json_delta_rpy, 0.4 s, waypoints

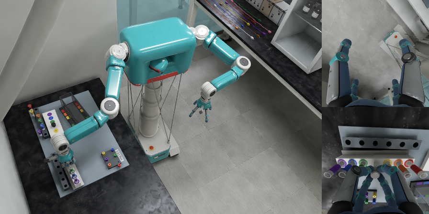R 389 -690 112, 0 0 -100, -78 62 0, 13, tips 0 -14 123, 13 0 123, 0 13 123, -13 0 123. L 394 138 152, 0 0 -100, 0 -100 0, 126, tips 0 73 123, 73 0 123, 0 -73 123, -73 0 123. Base. Camera 1141 -642 1483, -52 33 -79, 44 89 9

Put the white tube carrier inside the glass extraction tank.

{"right": {"position": {"x": -2.0, "y": 0.2, "z": 63.3}, "rotation": {"roll": -0.3, "pitch": 0.4, "yaw": -0.6}, "grip": 0.00, "thumb": {"thumb_x": 0.0, "thumb_y": 21.6, "thumb_z": -14.3}, "index": {"index_x": -31.6, "index_y": 0.0, "index_z": -24.0}, "middle": {"middle_x": 0.0, "middle_y": -31.0, "middle_z": -23.1}, "ring": {"ring_x": 31.9, "ring_y": 0.0, "ring_z": -24.4}}, "left": {"position": {"x": 0.3, "y": -0.2, "z": -0.5}}, "base": {"forward": 0.2, "left": 0.0, "turn_left": 0.0}}
